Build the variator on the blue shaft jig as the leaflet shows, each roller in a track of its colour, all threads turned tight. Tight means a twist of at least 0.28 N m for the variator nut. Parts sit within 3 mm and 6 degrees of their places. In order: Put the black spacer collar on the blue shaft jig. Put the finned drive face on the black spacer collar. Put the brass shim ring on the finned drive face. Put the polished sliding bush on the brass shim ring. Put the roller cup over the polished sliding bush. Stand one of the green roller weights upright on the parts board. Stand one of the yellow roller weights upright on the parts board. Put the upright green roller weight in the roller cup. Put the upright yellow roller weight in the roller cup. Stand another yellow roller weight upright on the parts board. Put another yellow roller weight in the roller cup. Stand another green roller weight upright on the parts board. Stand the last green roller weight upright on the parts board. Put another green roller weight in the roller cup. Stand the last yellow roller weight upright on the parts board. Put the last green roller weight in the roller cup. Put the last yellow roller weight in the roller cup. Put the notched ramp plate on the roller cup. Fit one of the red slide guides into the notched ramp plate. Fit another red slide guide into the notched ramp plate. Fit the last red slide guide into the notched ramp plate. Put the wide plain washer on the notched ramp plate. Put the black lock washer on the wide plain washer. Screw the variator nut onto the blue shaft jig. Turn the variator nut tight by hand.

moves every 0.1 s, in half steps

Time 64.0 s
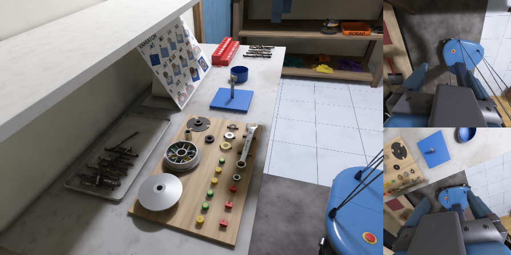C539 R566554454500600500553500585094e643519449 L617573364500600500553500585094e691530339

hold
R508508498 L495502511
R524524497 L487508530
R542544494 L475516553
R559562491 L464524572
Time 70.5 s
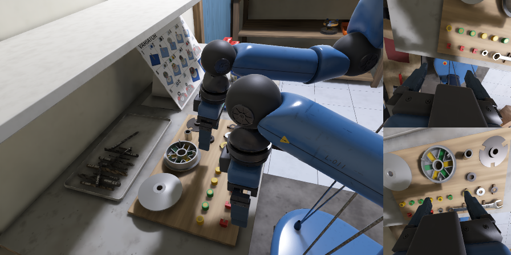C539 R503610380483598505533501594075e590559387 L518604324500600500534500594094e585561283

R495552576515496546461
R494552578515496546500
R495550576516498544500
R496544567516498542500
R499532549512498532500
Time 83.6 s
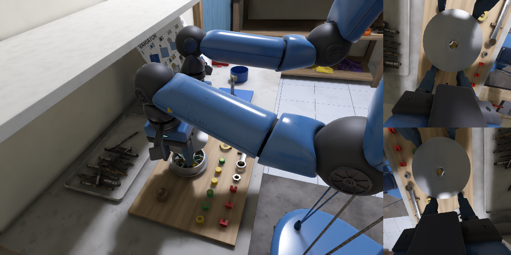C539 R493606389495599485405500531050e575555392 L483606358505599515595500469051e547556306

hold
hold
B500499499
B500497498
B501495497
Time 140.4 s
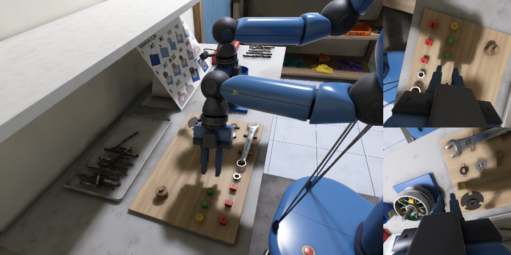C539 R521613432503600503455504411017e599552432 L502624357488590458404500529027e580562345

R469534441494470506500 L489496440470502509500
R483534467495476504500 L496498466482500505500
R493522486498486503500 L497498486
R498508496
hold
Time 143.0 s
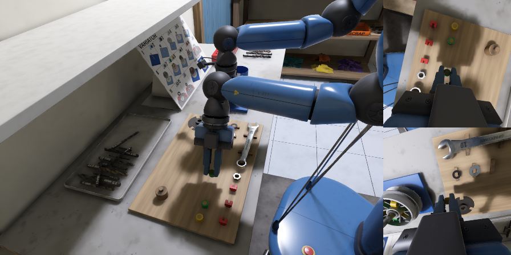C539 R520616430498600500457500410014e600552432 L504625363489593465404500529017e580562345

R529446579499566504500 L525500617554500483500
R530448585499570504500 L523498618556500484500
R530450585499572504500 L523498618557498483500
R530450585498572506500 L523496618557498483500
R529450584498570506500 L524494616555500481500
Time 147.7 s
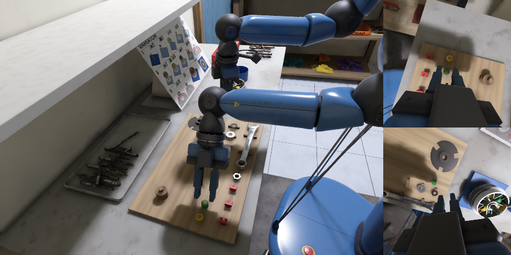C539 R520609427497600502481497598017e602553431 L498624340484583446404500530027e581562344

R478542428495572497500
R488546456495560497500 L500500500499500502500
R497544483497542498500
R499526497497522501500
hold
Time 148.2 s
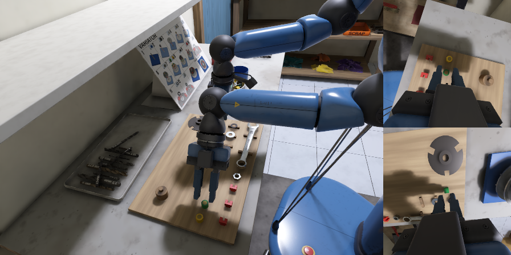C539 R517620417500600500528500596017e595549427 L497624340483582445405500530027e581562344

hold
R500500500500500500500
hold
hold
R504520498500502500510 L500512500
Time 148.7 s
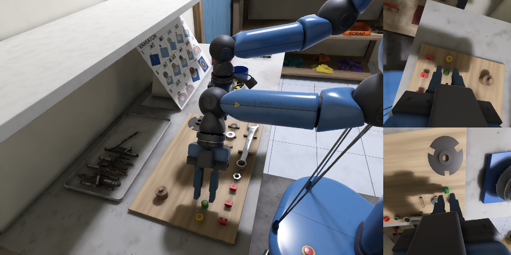C539 R517620417500600500528500596017e595549427 L497624340483582445405500530027e581562344

R508540496500504500500 L500524500
R508542496 L498528499
R502530497 L500524500
R500516500 L500514500
R500504500 L500504500
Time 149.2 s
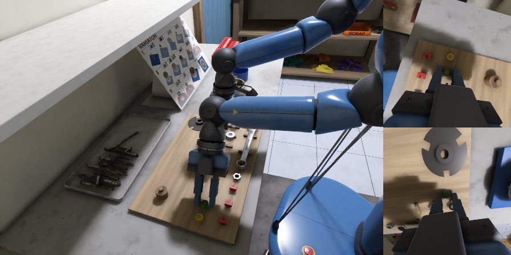C539 R518629416500600500530500595027e595549427 L497630339483582445405500530027e580562344

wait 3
R500500500
hold
hold
R500500500500500500485 L500500500500500500487
hold
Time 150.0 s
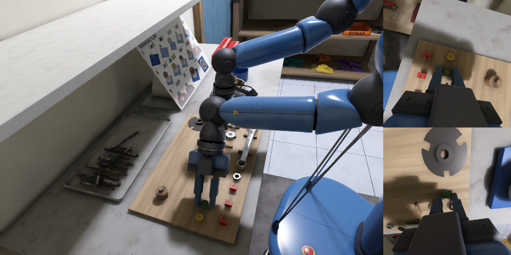C539 R518629416500600500530500595027e594548427 L497630339483582445405500530026e580562344

hold
hold
hold
hold
R500496500 L502496501500500500496
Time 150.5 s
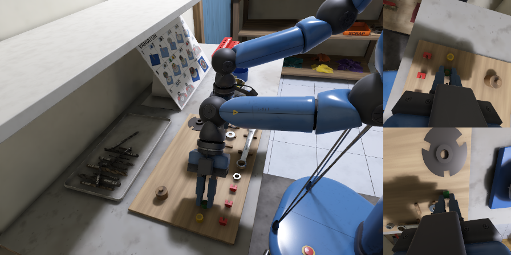C539 R518629416500600500530500595014e594548427 L497630339483582445405500530017e580562344

R501478503500500500497 L502480504
R504462508500496500500 L504466512504500498500
R511458531502470501500 L510474550521500494500
R517462554502442504500 L520490590538500489500
R520464568504430505500 L525498608545498487500
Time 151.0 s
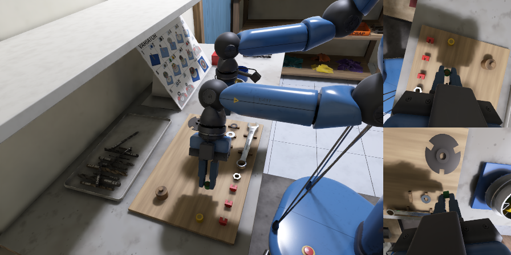C539 R520619424497600500501500600014e600552430 L500625353488592462404499530017e581562344

R520464571504428505500 L524500612546498485500
R519464573505426503500 L525500615547500483500
R520464571508426503500 L526500613549500484500
R520464571508426503500 L526496613548500486500
R520464571508426503500 L526494613548500486500
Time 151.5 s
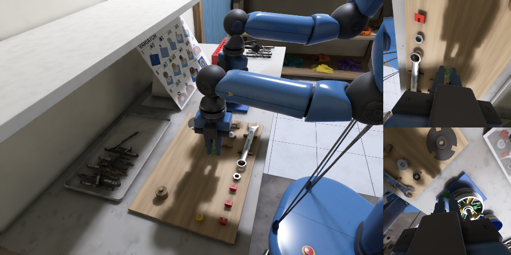C539 R526609444493600502436494577014e609556436 L507624384501600504404500529017e578562345

R520468571509428504500 L525494615548498486500
R519474565509430504500 L526494613548498486500
R512494544508442503500 L526494613548500486500
R506512521506458502500 L522494608548500486500
R503512507504476501500 L518506581542500487500
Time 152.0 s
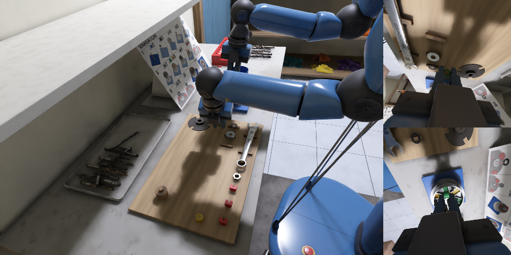C539 R529607456488599504407488534014e614558439 L514623413513588545404500529017e575562348

L512518551534498489500
L503516524519498493500
hold
hold
R500500500
R500502500
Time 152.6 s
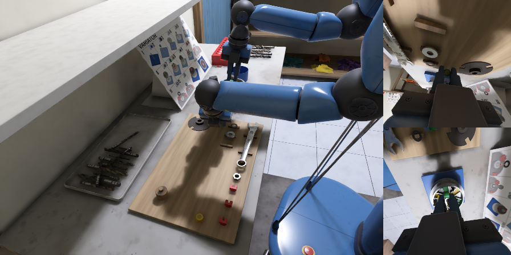C539 R529607456488599504406487533014e614558439 L515626418516582555404500528017e574562348

R500514500 L500510500
R501528503 L501518498
R501528503 L500518500
R500522500 L500514500
R500516500
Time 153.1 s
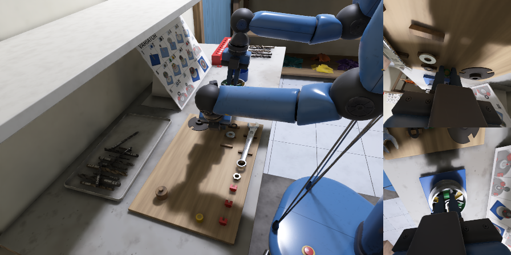C539 R529613457488599504406488533014e615558439 L515630418517582555404500528017e573561349

R500512500
R500506500
hold
hold
R500500500500500500503 L502500501500500500510
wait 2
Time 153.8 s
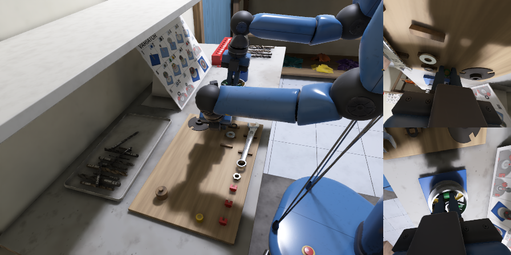C539 R529614457488599504406487533014e615558439 L515630418516582555404500528022e573561349

hold
L499496497
L497478486
R500498500 L491460470499500502500
L483470436481500507500
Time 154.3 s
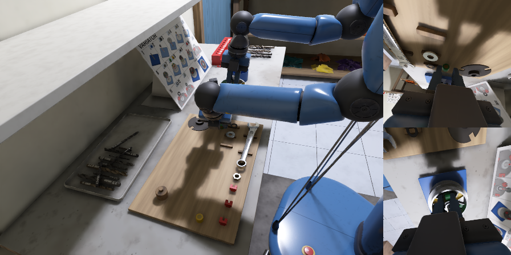C539 R529614457488599504406487533017e615558439 L514625415516582554404500528027e575562347

R500496500 L478490406465500510500
R500486500 L475502392458500513500
R499474497500502500500 L473504389455500513500
R497464491498510499500 L471504388452500514500
R492462480497522498500 L472504386452500514500
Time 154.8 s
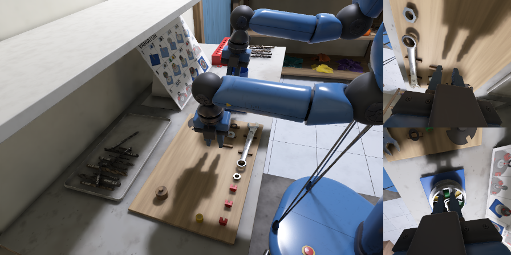C539 R529609456488599504407488536017e614558439 L507624386505598520404500528027e578562345

R482482462494544498500 L472502386454502515500
R475510443492564497500 L472500386455502513500
R473522436491572496500 L472500386453500512500
R471524435492574497500 L471498388452500514500
R471524435493574496500 L471498388452500514500
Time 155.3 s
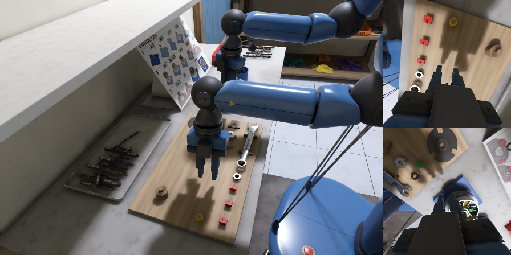C539 R522611441493600503441494581017e606555435 L500624355493597478404500529027e580562344

R472526434493574496500 L473496389455502513500
R471526435495574497500 L477496401458502513500
R473524436495574497500 L480496417465500510500
R475522440495570497500 L486496445476500508500
R478520447495562497500 L493498471487502506500
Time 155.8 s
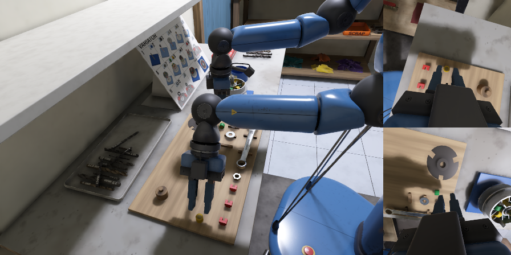C539 R515618424499600501506499600017e595549430 L494623332484584447404500529027e580562344

R484512463497544498500 L499500487
R492506480498524499500 L499500497497500501500
R497502491500510500500 L500498500
hold
hold
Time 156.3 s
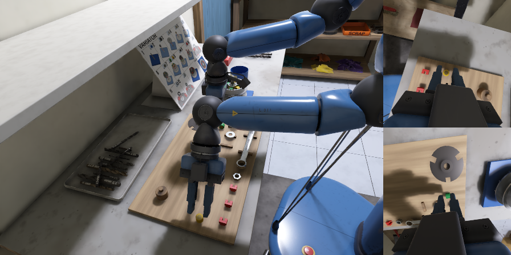C539 R512620418500600500528500596017e590546427 L494623330483582445404500530027e580562344

hold
R506520499500498500510 L500514500
R507540497500496500500 L500528500
R504542498 L500528500
R501532498 L500524500
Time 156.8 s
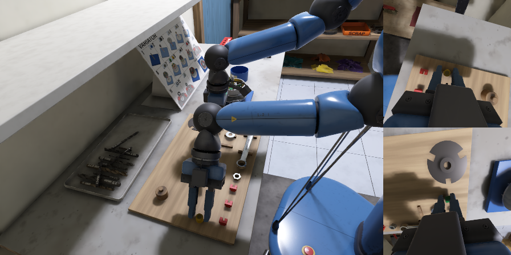C539 R513627418500600500527500596024e589545427 L494629330483582445404500529027e580562344

R501516498 L499514502
R500504500
R502500501
hold
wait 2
R500500500500500500485 L501500498500500500487
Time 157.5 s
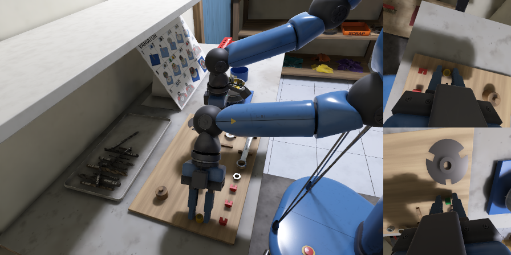C539 R513629418500600500527500596027e589545427 L494630330483582445404500530027e579562344

hold
hold
hold
hold
L500500500500500500496
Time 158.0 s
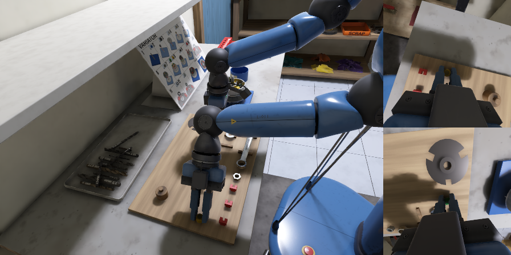C539 R513629418500600500527500596014e589545427 L494630330483582445404500530017e579562344

R507490504500498500497 L501490503
R516476513498496499500 L501470506
R535466528497492501500 L507468529511500498500
R557458545496486499500 L517482569527500492500
R571456559496482499500 L525494596537500488500
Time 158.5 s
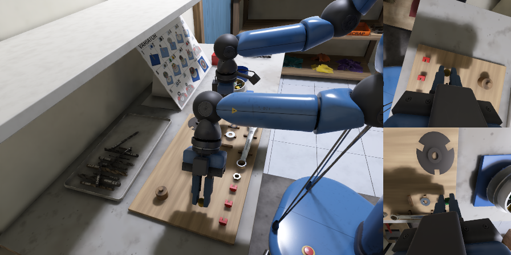C539 R523620425500600498518502598014e600552430 L496625340486589456404500530017e580562344

R570454565496482499500 L528500607539500488500
R562454570494480498500 L527502609540498486500
R549452578494480498500 L525500610542498487500
R535452585496480499500 L527498609542500487500
R521452588496480499500 L527498609542500487500
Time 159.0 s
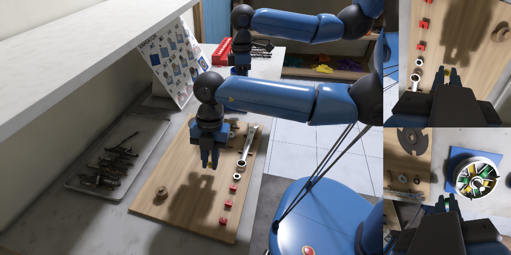C539 R536608446501600492500508600014e614558437 L503624370497600492404500529017e579562345

R510458593496480499500 L525498610542500487500
R504468596496478499500 L525496610542500487500
R501490578496480499500 L525494610542500487500
R501522542496484499500 L527494609540498486500
R500532514497490501500 L527494609540498486500
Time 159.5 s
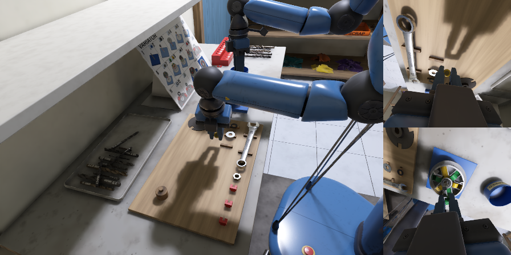C539 R537605464502599488484512598014e610556445 L510623397508596526404500529017e577562346

R501518503 L527494609541500489500
L523500592538500489500
L516514563533498490500
L508518534523498494500
L501510513
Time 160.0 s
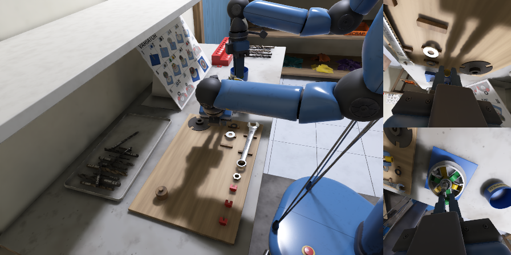C539 R537607465502599488482513598014e610556445 L515625418516582554404500528017e574562348

L499502502503500499500
L500500500
hold
R500508500 L500506500
R500522500 L500516500
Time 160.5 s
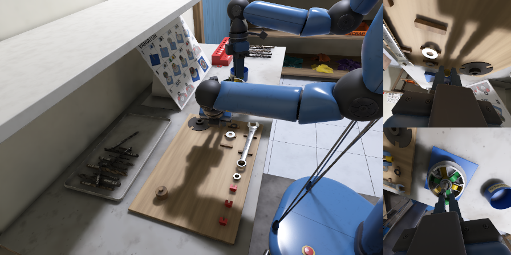C539 R537608465502599488482513598014e610556445 L515627418516582555404500528017e574562348

R500528500 L500520500
R501524498 L500516500
R501518498 L500510500
R501514498
R500510500
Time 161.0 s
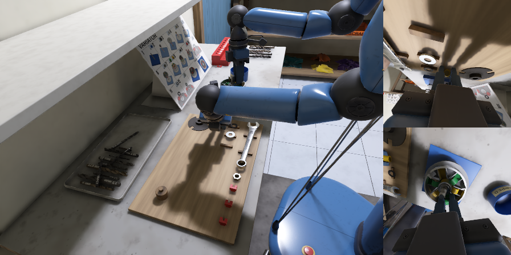C539 R537614464503599488482513598014e611556445 L515630418516582555404500528017e573561349

hold
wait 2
R500498500500500500503 L501500498500500500510
hold
L500500500
R500500500
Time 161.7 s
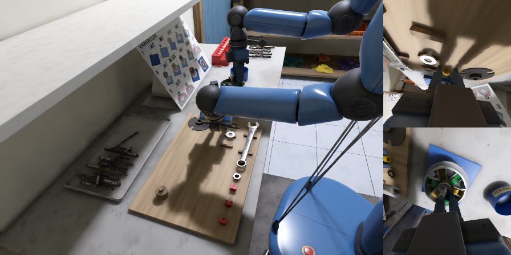C539 R537614464502599488482513598017e611556445 L515630418516582555404500528027e573561348

hold
hold
L498486492
L493462478
R501498498 L473452458492500502500
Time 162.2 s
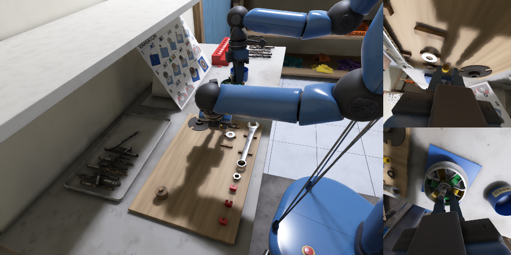C539 R537614465502599488482513598017e611556445 L514626416516582555404500528027e574562348

L446456436477500506500
R500490500 L429464422467500510500
R500476500 L426466420463500512500
R497456493 L436472429467500510500
R493436481502502501500 L453478447477500506500
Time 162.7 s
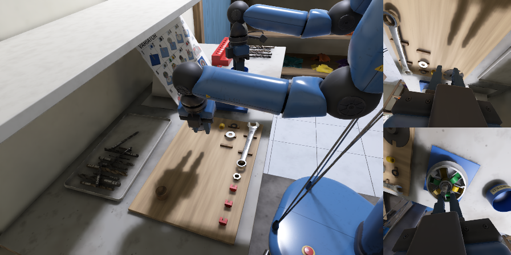C539 R537611464502599488482512598017e611556444 L499617398509594534404500528027e567560349

R482448459503510499500 L472486470485500504500
R470488430506520499500 L489494488
R463520411507524497500
R460530404506526499500
R459532406507526500500
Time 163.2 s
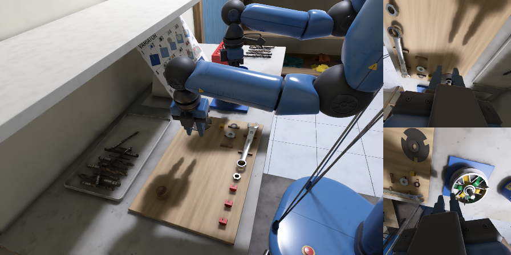C539 R529606445502600493500507600017e607555438 L494614392507597525404500528027e565560350

R461532407507524500500 L500500500
R462532405504524501500
R461530407504524501500
R467534423506524502500
R478538447505520503500
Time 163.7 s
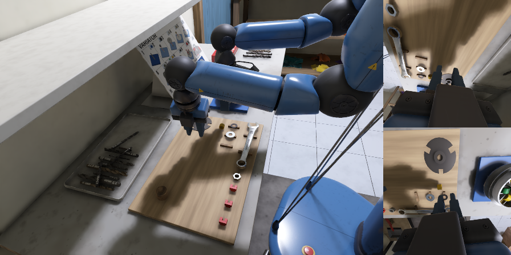C539 R518616420501600499523501597017e597550429 L494614392507597525404500528027e565560350

R489532473502512501500
R497514491
R500502500
R502498501499500502500
hold
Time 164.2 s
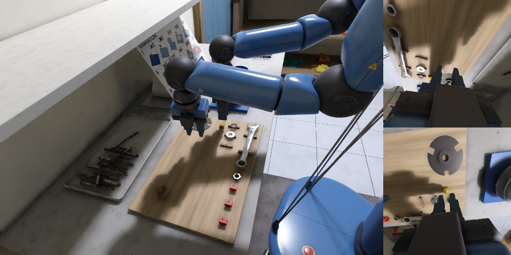C539 R517620417500600500528500596017e595549427 L494614392507597525404500528027e565560350

R500500500
R501512498500502500510
R503532495500506500500
R506540494500506500500
R505536496
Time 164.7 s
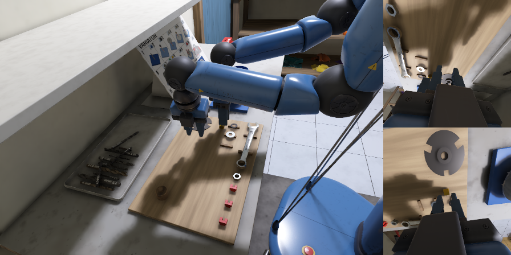C539 R518625416500600500531500595027e595549427 L494614392507597525404500528027e565560350

R501524498
R500510500
hold
hold
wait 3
R501500498500502500485 L500500500500500500513
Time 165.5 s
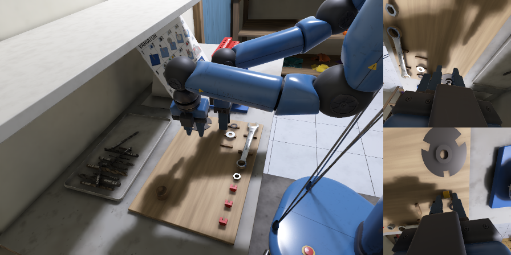C539 R518629416500600500531500595027e594548427 L494614392507597525404500528027e565560350

hold
hold
hold
hold
hold
